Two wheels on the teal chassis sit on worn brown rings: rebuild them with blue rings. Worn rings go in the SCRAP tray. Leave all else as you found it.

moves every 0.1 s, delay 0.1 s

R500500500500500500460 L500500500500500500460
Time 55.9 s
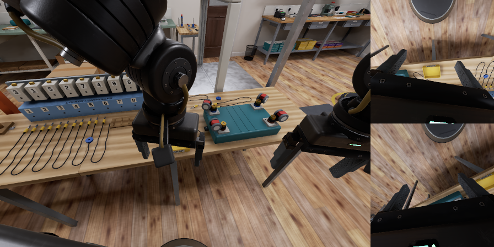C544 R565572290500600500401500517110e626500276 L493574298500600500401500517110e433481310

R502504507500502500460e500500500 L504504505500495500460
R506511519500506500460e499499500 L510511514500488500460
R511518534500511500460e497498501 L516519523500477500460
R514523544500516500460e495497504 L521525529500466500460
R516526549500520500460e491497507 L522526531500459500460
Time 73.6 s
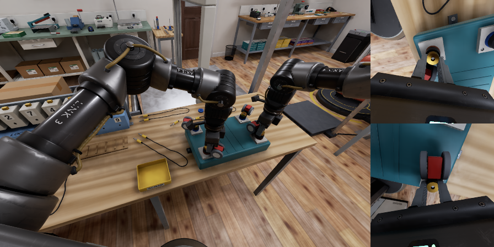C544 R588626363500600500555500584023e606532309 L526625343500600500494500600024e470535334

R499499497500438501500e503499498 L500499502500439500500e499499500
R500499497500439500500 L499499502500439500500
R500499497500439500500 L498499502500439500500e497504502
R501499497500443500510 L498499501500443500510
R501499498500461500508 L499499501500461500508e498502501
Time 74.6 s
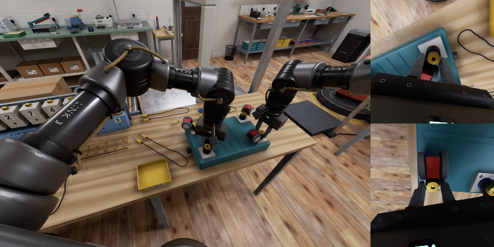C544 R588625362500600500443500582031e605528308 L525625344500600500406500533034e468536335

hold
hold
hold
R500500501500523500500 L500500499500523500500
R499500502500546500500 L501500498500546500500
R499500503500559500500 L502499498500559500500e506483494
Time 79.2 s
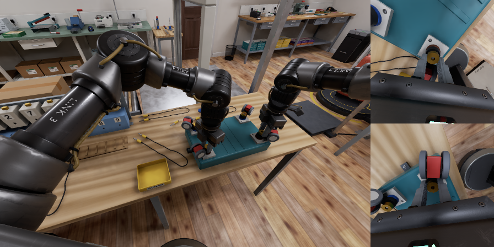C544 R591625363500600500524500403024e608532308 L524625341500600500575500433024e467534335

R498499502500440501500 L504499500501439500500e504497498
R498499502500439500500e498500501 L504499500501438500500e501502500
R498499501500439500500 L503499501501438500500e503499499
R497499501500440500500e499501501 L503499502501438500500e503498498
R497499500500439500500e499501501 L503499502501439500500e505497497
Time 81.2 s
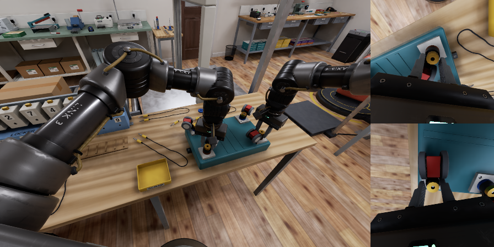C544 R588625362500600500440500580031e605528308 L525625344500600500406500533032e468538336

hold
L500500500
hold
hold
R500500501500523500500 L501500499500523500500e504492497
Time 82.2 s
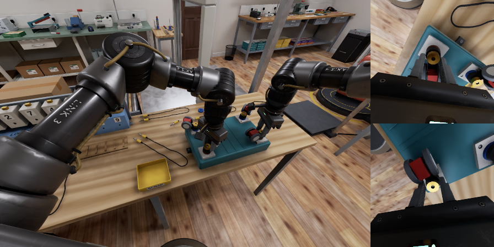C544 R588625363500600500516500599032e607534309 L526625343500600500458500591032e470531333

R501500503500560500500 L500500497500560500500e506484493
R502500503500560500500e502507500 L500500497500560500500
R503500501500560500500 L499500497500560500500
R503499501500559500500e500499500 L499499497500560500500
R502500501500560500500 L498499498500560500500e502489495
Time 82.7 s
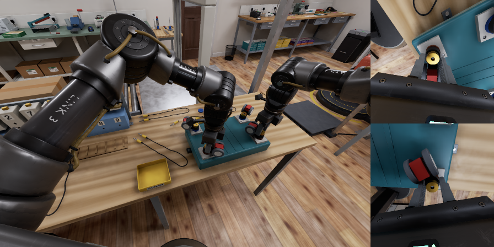C544 R589625364500600500593500537032e608538309 L526625342500600500556500583032e473523330

R502499500500560500500e501498499 L497500498500560500500e500493497
R503500499500560500500e502498499 L496500499500559500500e496499501
R503499499500559500500 L497500499500559500500e498497500
R502500498500560500500e503501499 L497500500500560500500e497499501
R502500498500560500500e504501498 L497500500500560500500
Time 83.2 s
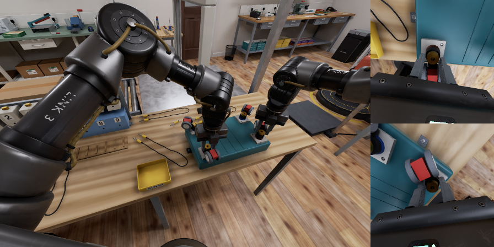C544 R590625364500600500580500440031e610538308 L525625341500600500600500495032e472521329

R502499497500559500500e502497498 L497500501500559500500e497500501
R501500497500560500500e503499498 L497499502500560500500e496501502
R500500497500560500500e502499498 L498500502500560500500e497502502
R499500497500560500500e502499499 L498499503500560500500e498500501
R499500497500560500500e502500499 L499500503500560500500
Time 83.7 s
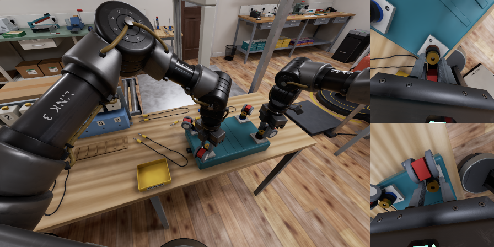C544 R591625363500600500490500400032e611537307 L524625342500600500548500412032e471521330

R499499497500561501500e501498499 L500500503500560500500e499501501
R498500497500560501500e501499499 L500500503500560500500e499502501
R498500498500560500500e500499500 L501500502500560500500e499503501
R497500498499559500500e499499500 L501499503500559500500e501501500
R497500499500559500500e499500501 L502500502500559500500e502502500
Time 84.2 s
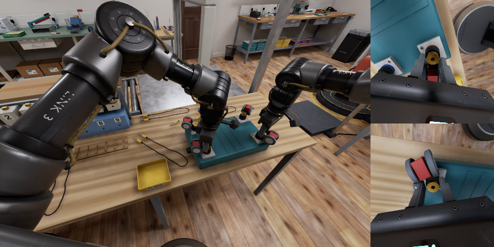C544 R590625361500600500410501457032e611536307 L524625343500600500449500414032e472521330

R497500500500560500500 L502500502500560500500e503500499
R497500500500557500468e499503501 L502500501500557500468
R498500500500537501500 L501500501500537500500
R499499500500513500500 L501500500500513500500
R501499499500481500500e499493499 L499499499500481500500
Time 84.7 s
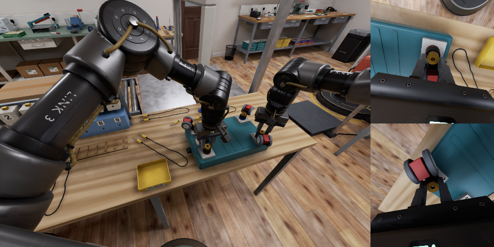C544 R589625361500600500408500539024e611537307 L524625344500600500402500480025e473520329

R502499499500456500500 L498499499500457500500
R503499499500443500500 L498499498500443500500
R503499500500440500500 L498499498500439500500
R503499501500440500500 L499499497500440500500
R503499501500440500500 L499499497500440500500
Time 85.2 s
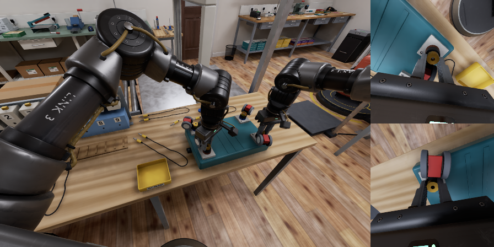C544 R590625361500600500407500462024e610532307 L523625344500600500445500416025e469526332

R503499502500440500500e499498500 L500499497500441499500
R503499502500440500500 L500499497500440499500
R502499503500441500500e499502501 L501499497500440500500
R502499503500441500500e499502501 L501499497500440500500
R501499503501441500500 L502499497500440500500e500504501
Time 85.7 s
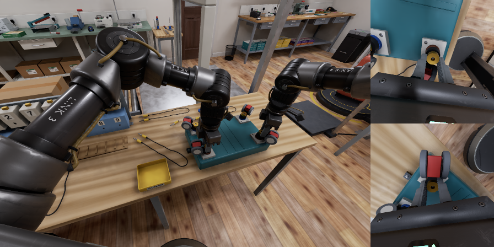C544 R591625362500600500484500401024e609532308 L523625342500600500543500410025e467533335

R500499503501440500500e498500501 L503499498500440500500
R500499503501440500500e497502502 L503499498500440500500e503497498
R499499503501441500500e499502501 L503499499500441500500
R499499502501440500500e498500501 L503499500500440500500e504496498
R498499502501440500500e498499501 L503499500500440500500
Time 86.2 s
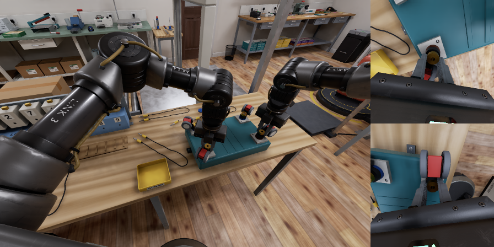C544 R590625364500600500576500436024e607532308 L525625341500600500600500490025e468534335

R498499501501440500500e498499501 L503499501501440500500e504497498
R498499501501440500500e499500501 L503499501501441500500
R498499500501440500500e500501500 L502499502500440500500e503497499
R498499500500440500500 L502499502500440500500e502499499
R498499499500440500500e501499499 L501499503500440500500e503497498
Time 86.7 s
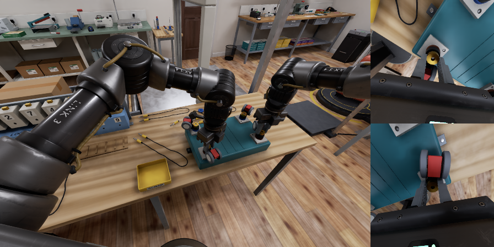C544 R589625364500600500595500532024e606532309 L526625342500600500560500580025e469534334

R498499499500440500500 L501499503500440500500e503500499
R498499498500441501500e503500499 L500499503500440500500e501499499
R499499498500440500500e503500498 L500499503500440500500e501500500
R499499497500440500500 L499499503500440500500e500500500
R500499497500440500500 L499499502500440500500
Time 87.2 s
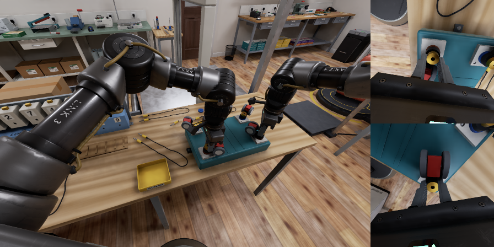C544 R588625363501600500521500598024e606531308 L526625343500600500462500592025e470534334

R500499497500441500500 L498499502500441500500e496507503
R501499497500443500510 L498499502500444500510e498501501
R501499498500462500508 L498499501500462500507
R500499499500483500500 L499499500500483500500
hold
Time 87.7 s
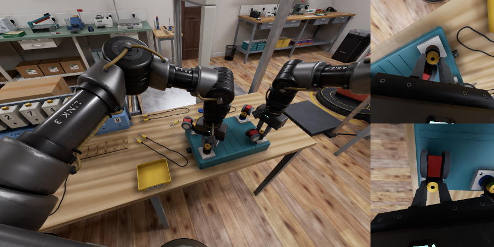C544 R588625362501600500441500581031e605526308 L525624344500600500406500533032e468535335

hold
hold
L500500500
hold
hold
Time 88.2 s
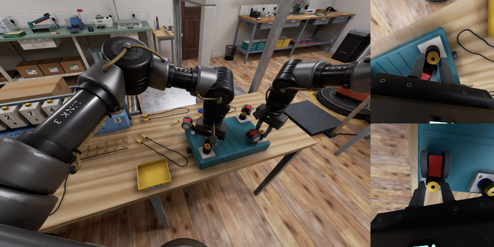C544 R588625362501600500441500580031e605526308 L525624344500600500405500532032e468535335

R499499501500523500500 L501500499500523500500
R498499502500545500500 L502500499500545500500
R499500503500558500500 L502500498500558500500e506484494
R500500503500559500500 L501500497500559500500
R501500503500560500500 L501499497500560500500
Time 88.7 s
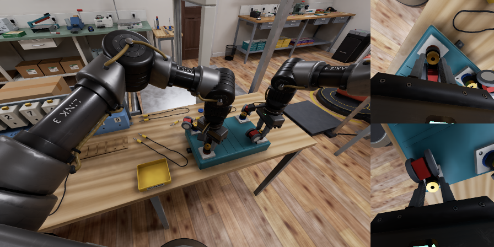C544 R588624363500600500506500600032e606531309 L526624344500600500448500585032e470530333

R501500503500560500500 L501499497500560500500
R501500502500560500500 L500500497500560500500e506484493
R502500502500560500500 L499500497500560500500
R503500501500560500500e503507500 L499500497500560500500
R503500501500560500500e501503500 L499500497500560500500
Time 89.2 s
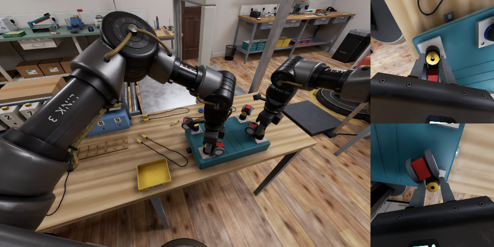C544 R589625364500600499588501547032e608537309 L526625342500600500546500589032e473523330

R503499501500560500500e501500499 L498499498500560500500e501492497
R503499500500559500500e501498499 L497499498500559500500e496499501
R502500499500560500500 L497500499500560500500e495500502
R502500499500559500500e502500499 L497500499500560500500e495500502
R502500498500559500500e502498499 L497499500500559500500
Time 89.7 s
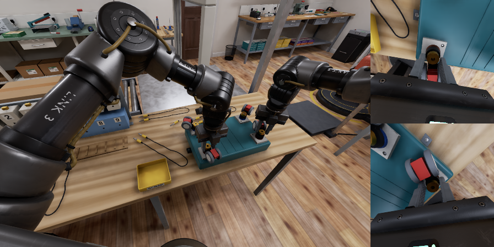C544 R590625364499600500585501448032e609537308 L525624341500600500600500506032e472521329

R503499498500559500500e502498498 L497500500500559500500e498497500
R502500497500560500500e503499498 L497500501500559500500e497500501
R501500497500560500500e503499498 L497500501500559500500
R500500497500560500500e502499499 L498500503500560500500e498501501
R499500497500559500500e502499499 L498500503500560500500e498501501
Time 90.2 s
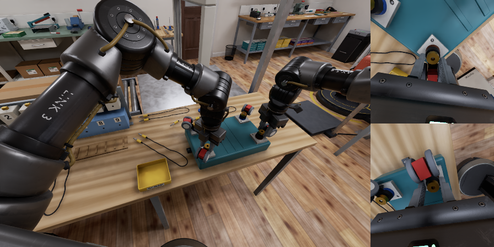C544 R591624363500600501501501400032e611536307 L523624342500600500557500418032e472520329

R499500497500560500500e502500499 L499500502500560500500e498503502
R498500497499560500500e501499499 L499499503500560500500e501500500
R498500497499560501500 L500500503500559500500e500502501
R498500497500561501500e501499499 L501500503500560500500e500502501
R498500498500560500500 L501500503500560500500e501503501
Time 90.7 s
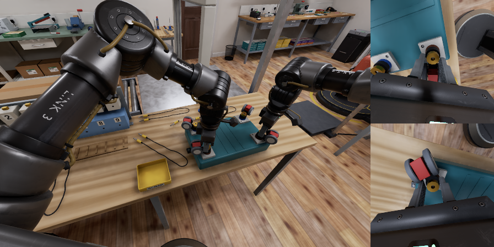C544 R590625362500600500414500448031e611537307 L523624343500600500460500408032e471521330

R497499499500559500500e498497500 L502499502500560500500e502502500
R496500500500559500500 L502500501500560500500e502502500
R497499500500556500468 L502500501500557500468
R498500500500538500500 L501500501500538500500
R500500500500514500500e499497500 L501500500500513500500
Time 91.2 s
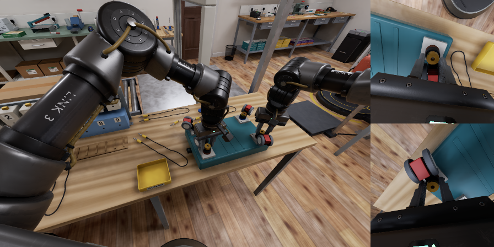C544 R589624361500600500407500537025e611538307 L524624344500600500403500478026e473520329

R501500500500485500500e496488500 L499500499500481500500
R502500499500464500500 L498499499500457500500
R502499499500452500500 L498499498500443500500
R503499500500450500500 L498499497500440500500
R503499500500449500500 L498499497500440500500
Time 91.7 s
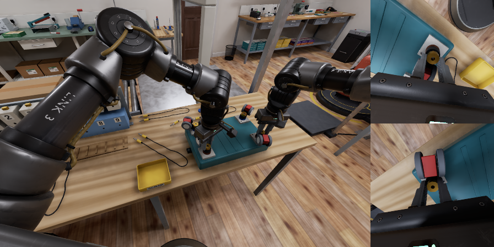C544 R589624361500600500402500483023e610534307 L523624344500600500437500423025e470525332

R502499501500450500500 L499499497500441500500
R502499501500450500500 L500499497500440500500
R502499501500451500500e499499500 L500498497500441500500
R502498502500450500500 L501498497500441499500
R502498502500450500500e500502501 L502498497500441499500e497509503
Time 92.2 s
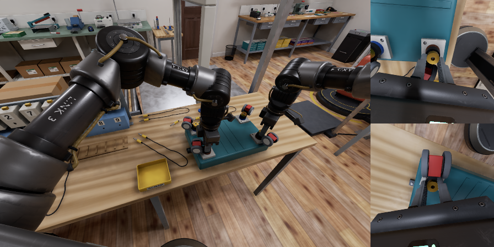C544 R590624362500600500449500414023e609531307 L523624342500600500533500406025e467532335

R501498502500450500500 L502498498500441500500e501501500
R501498503500451500500e499500500 L502498498500441500500
R500498503501450500500e498500501 L503498499500441500500e502498499
R500498503501450500500e499501501 L503497499500441500500e502498499
R500497503501450500500 L503497500501441500500e503496498
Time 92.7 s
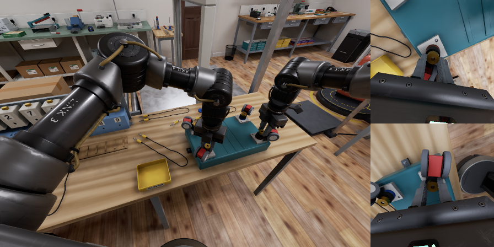C544 R590624363500600500532500405023e608532308 L524624341500600499597500478025e467533335

R499497503500450500500e498500501 L503497501501441500500e501500499
R499497502501450500500 L503497501501441500500e504497498
R499497502501450500500e499500501 L503497502501441500500e503498498
R498497502501451500500e499501501 L502497502501441500500e503496498
R498497502501451500500 L502497503501441500500e504496498
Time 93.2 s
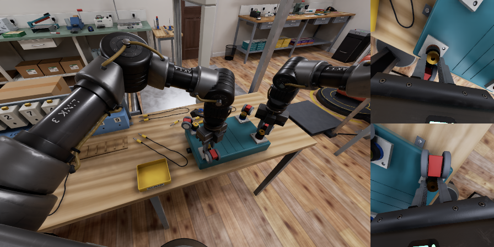C544 R590624364500600499593500462023e607532308 L526624341500600500570500571025e469533334

R498496501501450500500e499499500 L501496503501441501500e503497499
R498496501501449500500e499498500 L500496503500441500500e501497499
R497497500500450500500e500500500 L500496503500441500500e501498499
R498499499500453500500 L499499503500444500500e500500500
R498500500500469500500 L500500502500463500500
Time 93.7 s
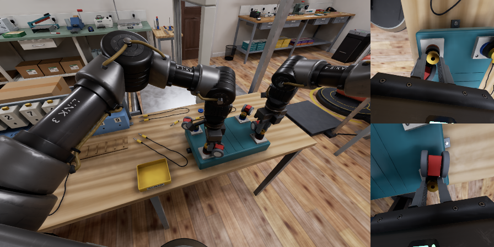C544 R589623364500600500590500544023e606531309 L526623343500600500478500598025e469533334

hold
hold
hold
R500488500 L499494499
R499475500500502500500 L499487500
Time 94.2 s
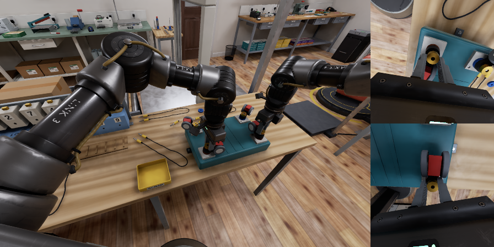C544 R588622364500600499584500554023e605530308 L526623343500600500465500594025e469533334

R495463497500516500500 L499479500e501478494
R490462492500531500500 L498475502e500473492
R484473488500542500500 L492477511e495477495
R481489485500547500500e504494496 L486485521
R481507487499549500500e503504500 L482500528
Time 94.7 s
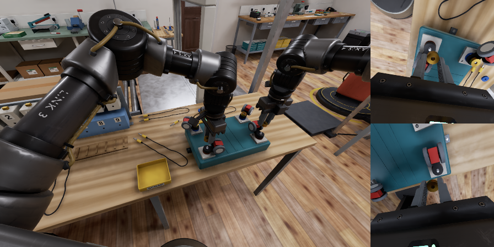C544 R583609360500600500600500505023e607523306 L523613348500600500465500594025e466523333

R484517490500549500500e503509502 L482514529
R488525492500549500500e502514504 L485525524
R492526494500549500500e503518504 L489531518
R495529495500549501500e504525505 L493535510
R496530496500547501500 L496533506
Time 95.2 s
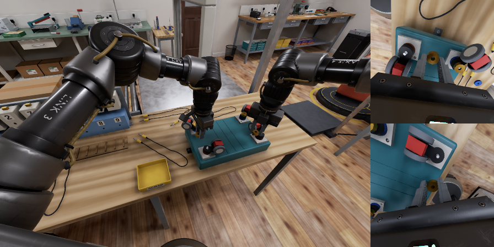C544 R577620356500600500570500429023e608531307 L517625358500600500465500594025e464531336

R498533498500541500500 L499525502
R499532499500533500500 L500518500
R499525499500519500500 L500512499
R500516499500508500516 L500508499500500500514
R500507500
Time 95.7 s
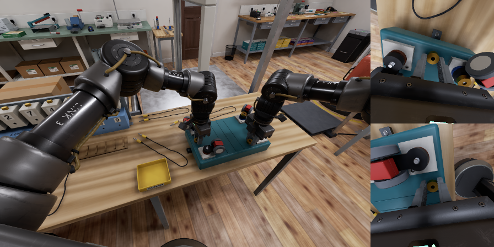C544 R577633356500600500531500405023e609542309 L516634359500600500465500594025e465538337

hold
hold
L500500500
R500500499
hold
hold
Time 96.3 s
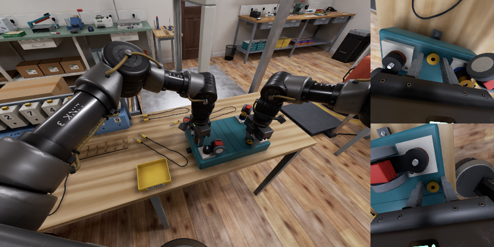C544 R577634356500600500530500405039e609543309 L516634359500600500465500594039e465538337

hold
R500486500 L500494500
R500472500500501500507e499477497 L500487500500500500507
R500458501500511500500e497465495 L500477498500502500500
R500456500500522500500e496463494 L501471496500504500500
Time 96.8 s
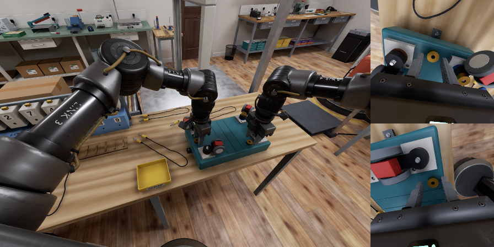C544 R577625356500600500526500403046e609535308 L516629358500600500466500594046e464535336

R502459501500534500500e496466493 L504470491500507500500
R505466502499541500500e496474494 L508472486500509500500
R507473504499544500500e496479495 L511477480500511500500
R509476505500545500500e497484496 L513481477500511500500
R512481507500544500500e497485496 L514487474500511500500
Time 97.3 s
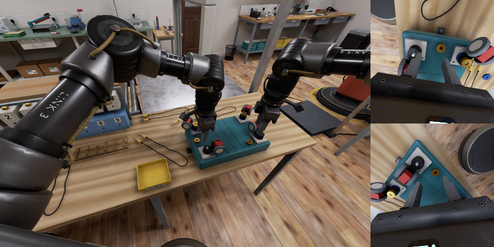C544 R579608357500600500459500409046e607522305 L521617351500600500481500598046e465525333

R517486509500544500500e499493498 L513494474500509500500
R520496512500544500500e500503501 L510502481500506500500
R520509512500544500500e501510503 L506512489
R516527509500539500500e503518505 L502522496
R510538506500531500500e504525507 L500526499
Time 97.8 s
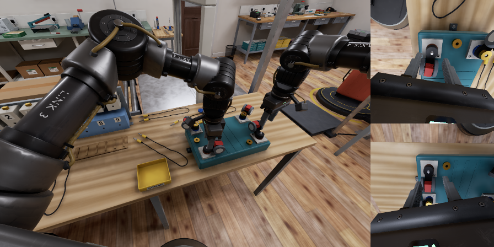C544 R588609362500600500408500460046e607524306 L525619343500600500490500600046e468526333

R504546502500518500500e504531508 L499524500
R501544501500507500500e503532507 L500519500500501500500
R500534500 L500513500
R500522499500500500460 L500509500500500500460
R500510500501500500460 L500504500500500500460
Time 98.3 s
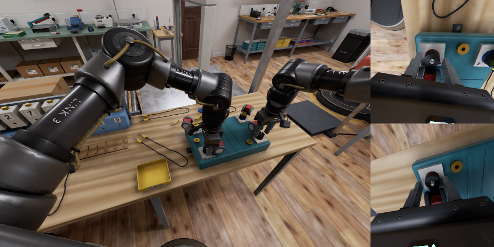C544 R589628363500600499403500475046e609537308 L525628343500600500491500600046e469532334

R499503500501500500460 L500502499500500500460
R499499500500500500460 L500500500
R500499500500500500490 L500500500500500500466
R500500500500500500490
R500500500500500500490
hold
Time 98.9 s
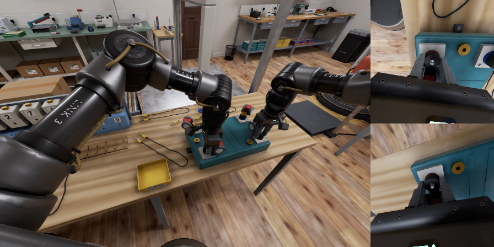C544 R589629363500600500403500476032e609538309 L525629343500600500491500600032e470532334

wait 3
R500489500 L500494500
R500479500500497500500 L500486500
R498468504500485500500 L500475501
R496465510501472500500 L500469505
R492471517501462500500 L500469513
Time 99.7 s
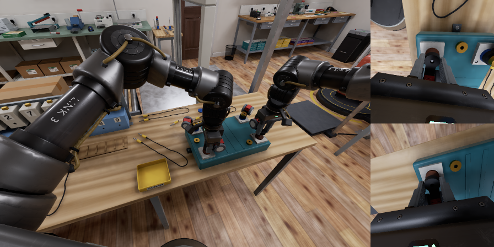C544 R589620364500600500407499464032e606531308 L525622343500600500491500600032e469527333

R490484522500457500500 L499476523500501500500
R490498524500456499500 L500491531500502500500
R492507523500455499500 L500505535
R493515519501455500500e476517512 L501520530500502500500
R494519515501456500500e481524511 L501529522501502499500
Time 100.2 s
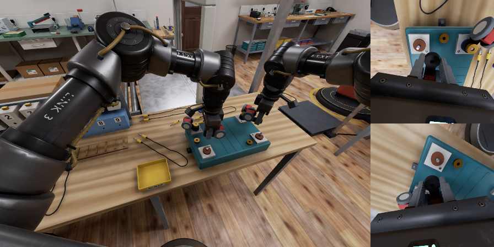C544 R585616374500600499456499410032e591531314 L525617356500600499493501600032e472527332

R496525511500456500500e484529510 L501534513501502499500
R497528509500457500500e487526508 L500532507
R497530505500464500500e492525506 L500526503
R498527502501474500500e496522502 L500518500
R500521500501486500500e500518501 L500512499
